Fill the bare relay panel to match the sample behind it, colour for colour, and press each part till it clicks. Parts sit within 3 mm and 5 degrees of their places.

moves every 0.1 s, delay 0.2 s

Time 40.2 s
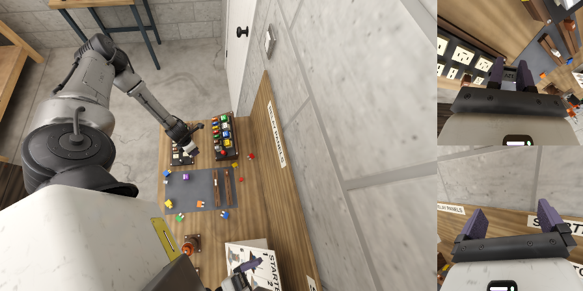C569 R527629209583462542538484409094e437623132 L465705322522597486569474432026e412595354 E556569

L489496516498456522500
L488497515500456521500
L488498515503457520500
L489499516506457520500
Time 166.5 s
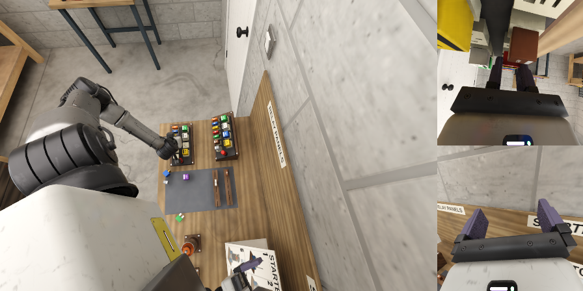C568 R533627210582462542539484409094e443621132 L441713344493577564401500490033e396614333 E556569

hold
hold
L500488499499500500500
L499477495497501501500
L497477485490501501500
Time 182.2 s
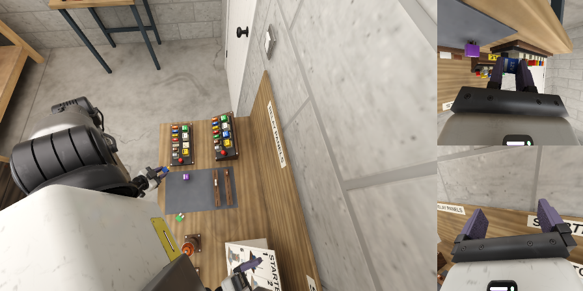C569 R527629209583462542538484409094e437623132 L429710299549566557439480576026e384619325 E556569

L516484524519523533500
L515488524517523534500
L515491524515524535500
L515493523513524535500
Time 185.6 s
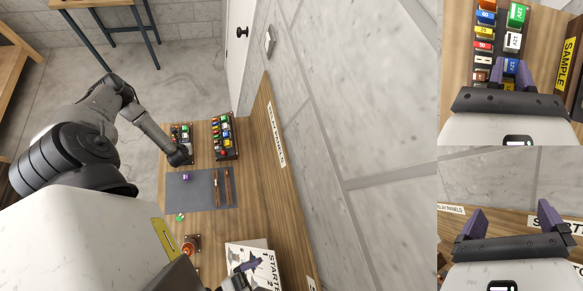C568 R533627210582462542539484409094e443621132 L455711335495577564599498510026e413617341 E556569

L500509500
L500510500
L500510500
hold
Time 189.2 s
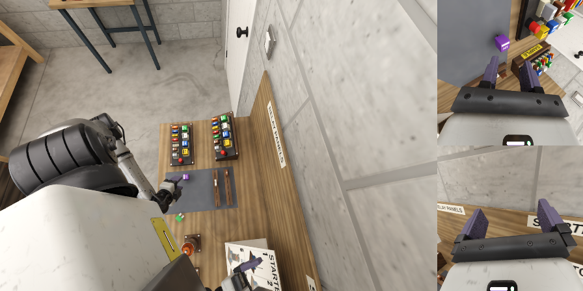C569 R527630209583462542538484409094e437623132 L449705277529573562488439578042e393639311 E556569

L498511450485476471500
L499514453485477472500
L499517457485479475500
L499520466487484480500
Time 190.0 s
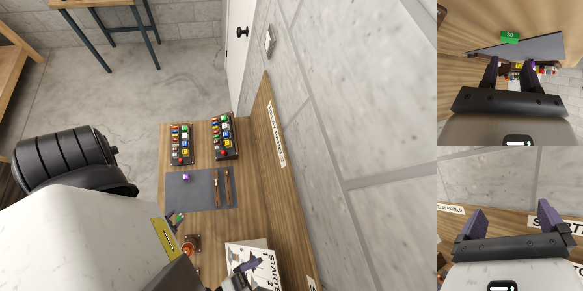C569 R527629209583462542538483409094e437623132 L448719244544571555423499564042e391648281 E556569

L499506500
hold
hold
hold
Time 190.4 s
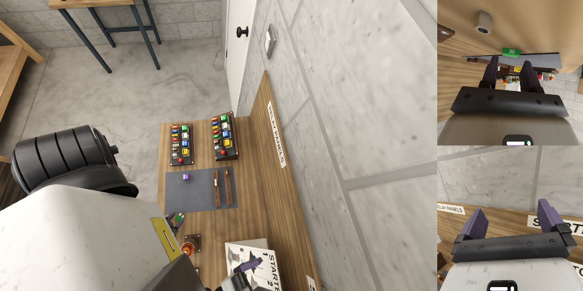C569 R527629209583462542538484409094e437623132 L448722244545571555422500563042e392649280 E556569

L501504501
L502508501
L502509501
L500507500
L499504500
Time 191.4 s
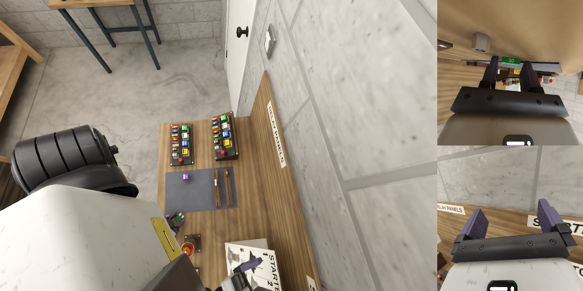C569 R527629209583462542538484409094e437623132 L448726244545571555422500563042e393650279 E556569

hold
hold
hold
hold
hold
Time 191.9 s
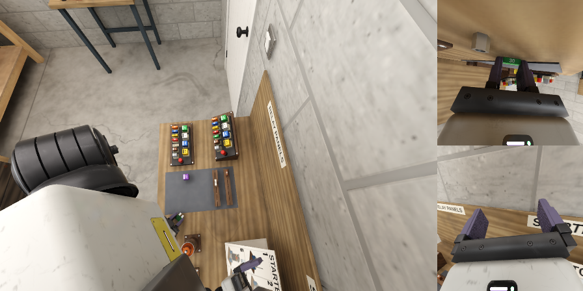C569 R527629209583462542538484409094e437623132 L448726244545571555422500563028e393650279 E556569

L500487502501501501500
L499474507503503504500
L497467519507509510500
L497466532513515517500e493488534
L496471543517520524500e498487540
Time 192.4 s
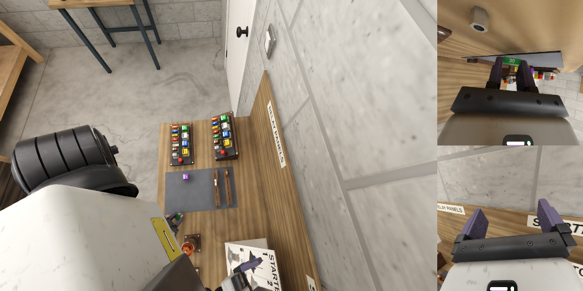C569 R527629209583462542538483409094e437623132 L448719246543571555425495566028e390647284 E556569

L496477549518523528500e501486542
L495482551518524531500e503484542
L494486552517524532500e506484541
L494490551516524533500e507482540
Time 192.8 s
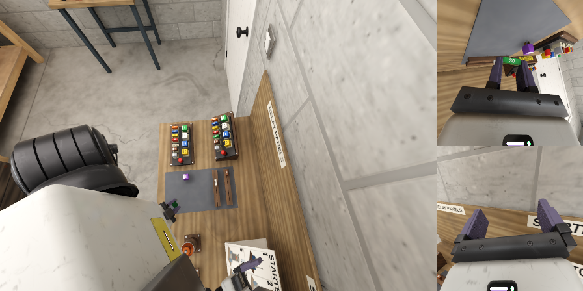C569 R527629209583462542538483409094e437623132 L446707264535572560457455578028e390641302 E556569

L494492552514524534500e508481539
L494494551512524535500e509479537
L494496551511525535500e510478535
L495498550509525535500
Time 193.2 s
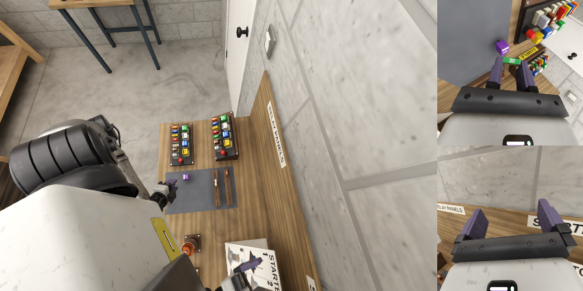C569 R527629209583462542538483409094e437623132 L443703287522572566514431571028e393633319 E556569

L494499550507524536500
L494501551505524537500
L494503551503524536500
L494505548502524534500
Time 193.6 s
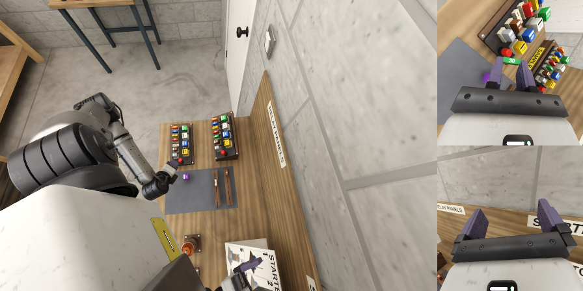C569 R527629209583462542538483409094e437623132 L441702308508572569570446547028e397623332 E556569

L495508543501522532500
L496515534500517525500
L498520524499512518500
L498522512499506509500
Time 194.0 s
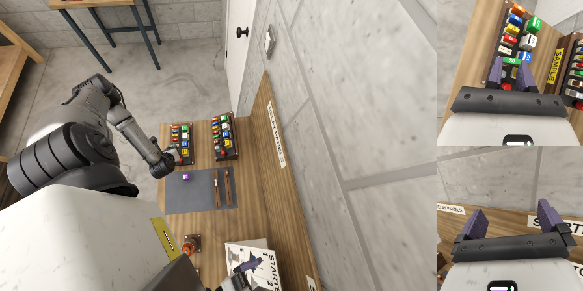C568 R533627210582462542539484409094e443621132 L443702326497571570596483521028e404614338 E556569

L499520503
L500513499
L500506499500500500500
hold
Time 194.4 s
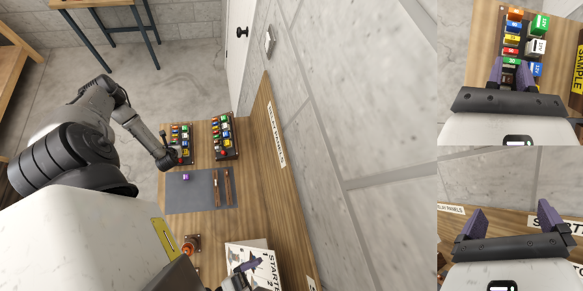C568 R533627210582462542539483409094e443621132 L442712333493571570599500511028e407618338 E556569

L500500500
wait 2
L500501500
L500502500
L500503500e504501501
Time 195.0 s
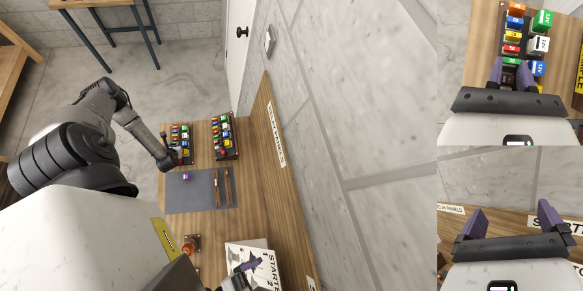C569 R527629209583462542538484409094e437623132 L438715333494571570600500509028e403620338 E556569

L500503500
L500504500
L500505500
L500505500
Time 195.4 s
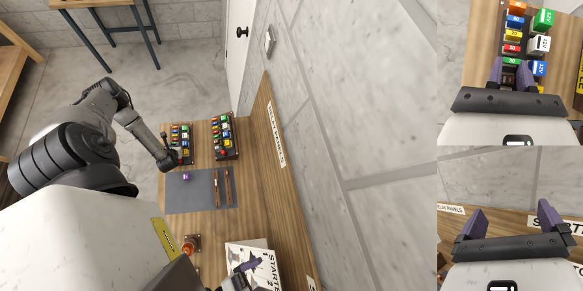C569 R527629209583462542538484409094e437623132 L438716333494571570600500509028e404621338 E556569

hold
hold
L501501500500501500510
L501500500500501500507
hold
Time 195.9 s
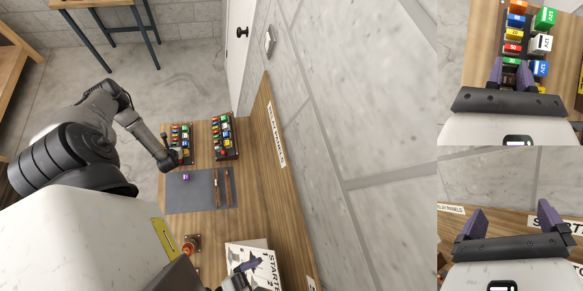C568 R533627210582462542539484409094e443621132 L442715333493571570599500510028e408619337 E556569

L501499500
L500497503
L500494507
L500492511
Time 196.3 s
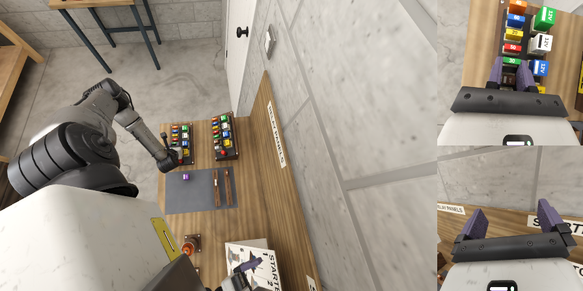C569 R527629209583462542538483409094e437623132 L438716333494571570600500509028e404621338 E556569

L499492511
L499494507
L499496504
L499498502
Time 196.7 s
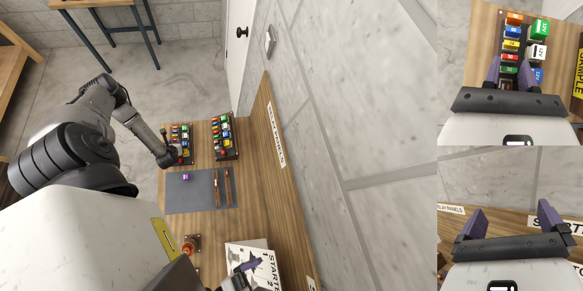C568 R533627210582462542539484409094e443621132 L442711337493571570600500510035e407616339 E556569

L500499501
hold
L500500500500500500487
hold
hold
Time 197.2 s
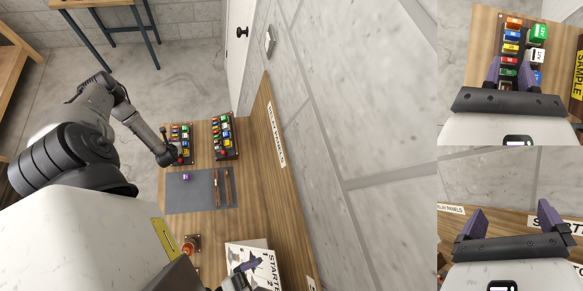C569 R527629209583462542538483409094e437623132 L438713338494571570600500509035e403616340 E556569

hold
hold
hold
L500502499
L500505499
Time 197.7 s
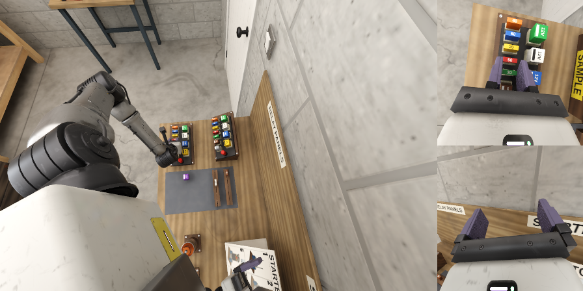C569 R527629209583462542538484409094e437623132 L438713338494571570600500509028e402616340 E556569

L500507500
L500507500
L500507500
L500509500
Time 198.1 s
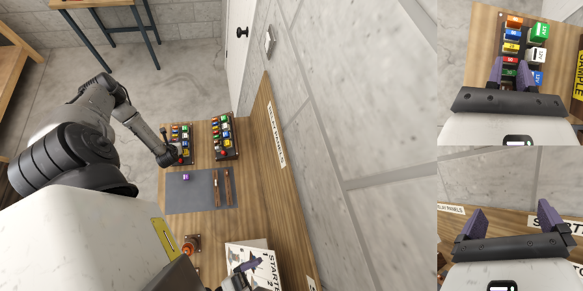C568 R533627210582462542539484409094e443621132 L442712338493571571600500510028e407615339 E556569

L500510500
L500509500
hold
hold
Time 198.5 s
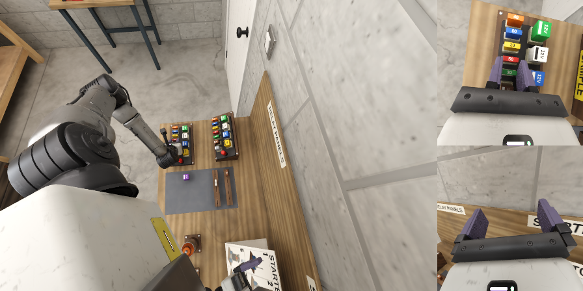C568 R533627211582462542539484409094e443621132 L442713338493570571600500510028e407616339 E556569

L501506500
L501503500
L501501500
L501499500
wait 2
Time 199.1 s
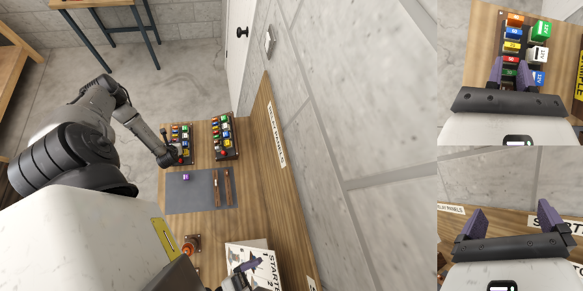C568 R533627210582462542539484409094e443621132 L442713338493570571600499510028e407616339 E556569

L501499500500500500510
L501500500500500500507
hold
L500500500
hold
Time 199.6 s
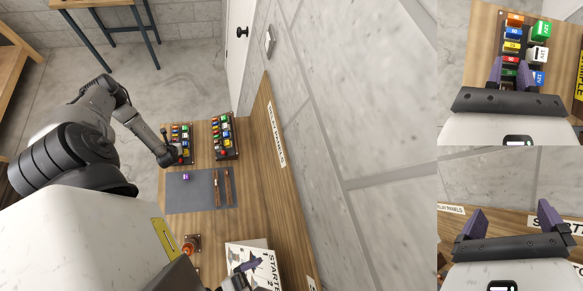C569 R527629209583462542538484409094e437623132 L438715338494570571600500509037e403618339 E556569

hold
hold
hold
L500489500
L500477500500500500515
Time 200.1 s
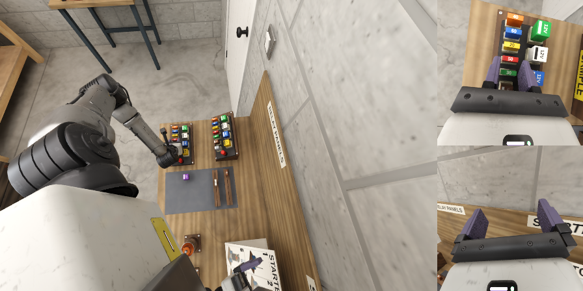C569 R527629209583462542538484409094e437623132 L438715338494571571600500509035e403618339 E556569

L498466499
L495460497
L489457491
L482459485
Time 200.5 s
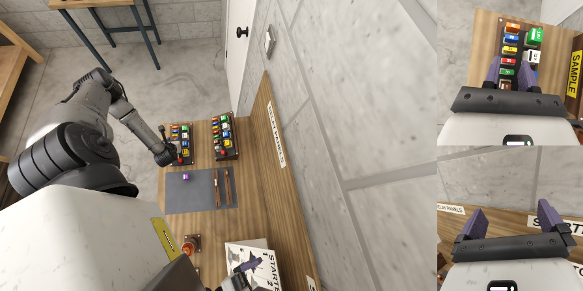C569 R527629209583462542538484409094e437623132 L437704337494571570600500509035e399609342 E556569

L478466482
L478473481
L481480484
L484485487
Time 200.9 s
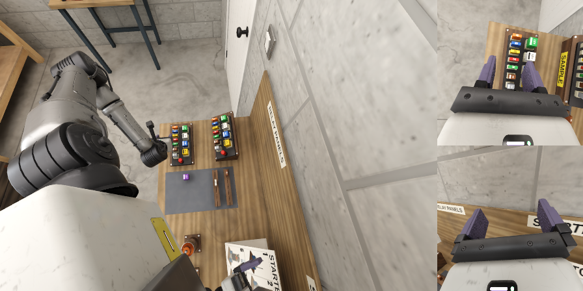C569 R527629209583462542538483409094e437623132 L431689332494571570600500509050e394601344 E556569

L491492492
hold
hold
hold
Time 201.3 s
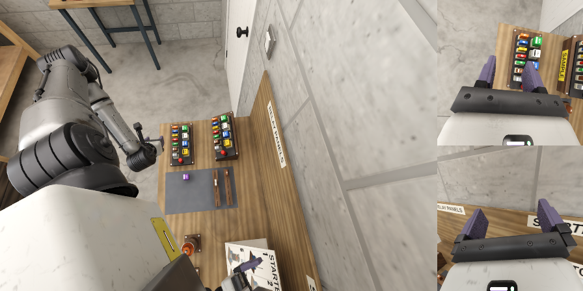C569 R527629209583462542538484409094e437623132 L424683326494571571600500509050e391597344 E556569

hold
hold
hold
hold
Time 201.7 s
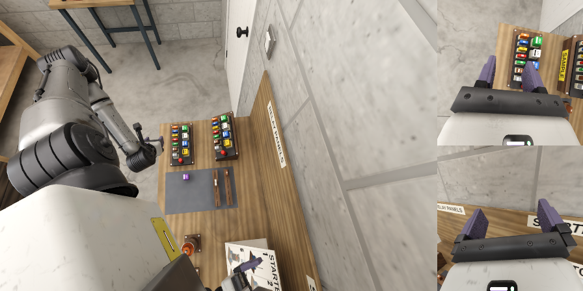C569 R527629209583462542538484409094e437623132 L424683326494571571600500509050e391597344 E556569

hold
hold
hold
hold
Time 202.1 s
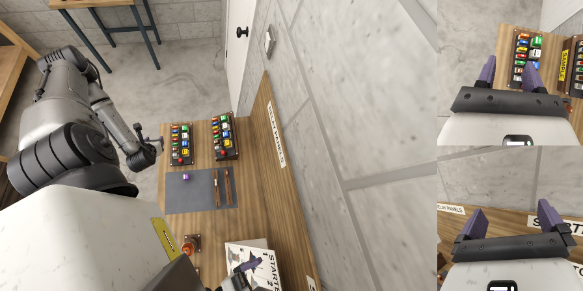C569 R527629209583462542538484409094e437623132 L424683326494571571600500509050e391597344 E556569

done
